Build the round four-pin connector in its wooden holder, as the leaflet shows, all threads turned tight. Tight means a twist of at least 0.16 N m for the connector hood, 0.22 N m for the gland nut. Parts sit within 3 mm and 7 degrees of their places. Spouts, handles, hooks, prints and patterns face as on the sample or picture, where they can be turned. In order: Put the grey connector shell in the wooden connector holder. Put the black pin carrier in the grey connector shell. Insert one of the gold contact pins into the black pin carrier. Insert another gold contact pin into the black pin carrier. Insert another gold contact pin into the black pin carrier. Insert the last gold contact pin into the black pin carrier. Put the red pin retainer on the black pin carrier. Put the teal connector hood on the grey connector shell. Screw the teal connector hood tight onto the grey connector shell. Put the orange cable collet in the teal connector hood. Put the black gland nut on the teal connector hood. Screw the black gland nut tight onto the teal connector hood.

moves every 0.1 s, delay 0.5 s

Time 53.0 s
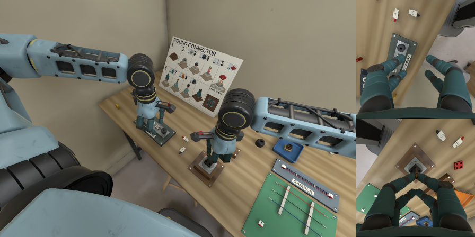C550 R532609302500600500495500600001t519493632i519510631m481506630r481495630e598548263 L477603329500600500465500406040t518528631i519472631m481472631r481528631e406530309

hold
hold
hold
hold
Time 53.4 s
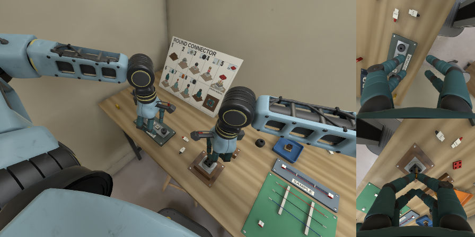C550 R532607302500600500495500600001t519493632i519510631m481506630r481495630e598547263 L477603329500600500465500406040t518528631i519472631m481472631r481528631e406530308

hold
R500500498
R500501497
R500502496499500501500
hold
R500502497
R500502498500500500500
R500503499
R500503499
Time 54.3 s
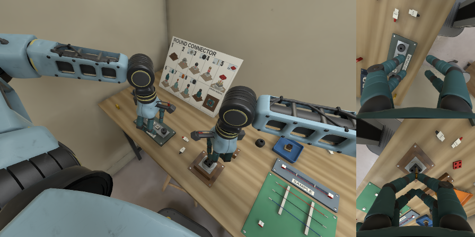C550 R532608302500600500495500600001t519493632i519510631m481506630r481495630e598547263 L477603329500600500465500406040t518528631i519472631m481472631r481528631e406530308

R501503499t500510495i500486494
R501502499
R501502499
R500502499
